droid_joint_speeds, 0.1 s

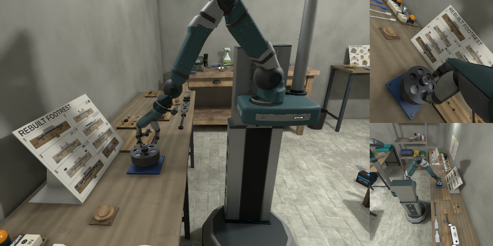R joints 75 29 123 -9 0, 210 -490 106, 0 0 -100, 27 -96 0, 25, tips 15 21 124, 15 77 126, 7 44 74. Torso joints 699. Base. Camera 966 -264 508, -92 -9 -39, -8 100 -4

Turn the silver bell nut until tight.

[-0.02, -0.05, 0.09, -0.04, 0.01, 0.90, 0.000, 0.000, 0.000, 0.000, -0.009, 0.000, 0.000, 0.000, 0.000, 0.000, 0.000, 0.000, 0.00]
